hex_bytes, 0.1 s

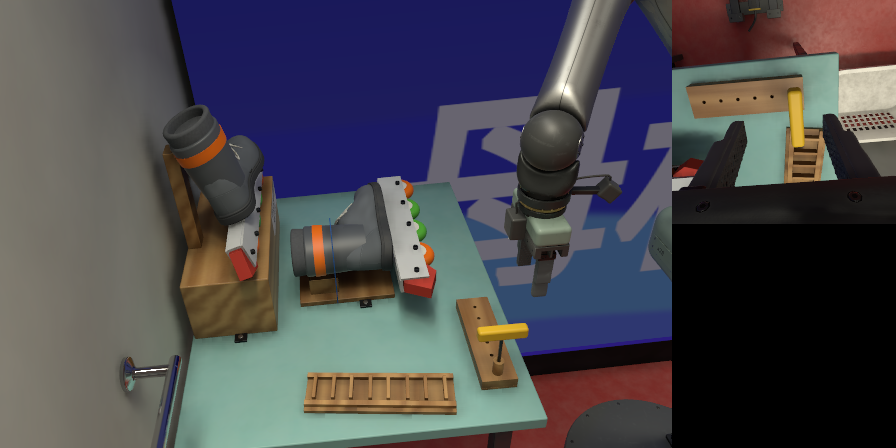R 249 607 687, 0 100 0, 6 0 -100, 60. Base. Camera 833, -4 58 81, 100 7 0

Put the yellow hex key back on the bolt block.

done
